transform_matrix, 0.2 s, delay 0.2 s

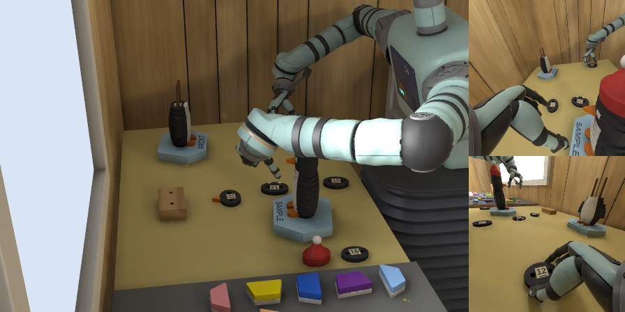R 362 -297 12, -34 53 -78, 85 53 -1, 31, tips 13 9 105, 13 69 105, 6 36 58. L 490 197 152, -39 -32 -87, -64 77 0, 44, tips 13 0 104, 13 -77 105, 5 -36 62. Base. Camera 625 1424 805, -6 -89 -45, -100 8 -2
right matrix: -0.406 0.850 -0.336 0.362 0.661 0.527 0.534 -0.297 0.631 -0.005 -0.776 0.012; gripper: 0.031; thumb: 0.013 0.009 0.105; index: 0.013 0.069 0.105; middle: 0.006 0.036 0.058
left matrix: -0.667 -0.638 -0.385 0.490 -0.554 0.770 -0.318 0.197 0.499 0.001 -0.867 0.152; gripper: 0.044; thumb: 0.013 0.000 0.104; index: 0.013 -0.077 0.105; middle: 0.005 -0.036 0.062
base: 0.000 0.000 0.000

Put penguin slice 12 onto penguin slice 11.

right matrix: -0.366 0.879 -0.306 0.376 0.683 0.477 0.553 -0.294 0.632 -0.007 -0.775 0.045; gripper: 0.016; thumb: 0.013 0.020 0.104; index: 0.014 0.057 0.104; middle: 0.006 0.036 0.056
left matrix: -0.667 -0.638 -0.385 0.489 -0.553 0.770 -0.319 0.197 0.500 0.001 -0.866 0.152; thumb: 0.013 -0.001 0.104; index: 0.013 -0.078 0.105
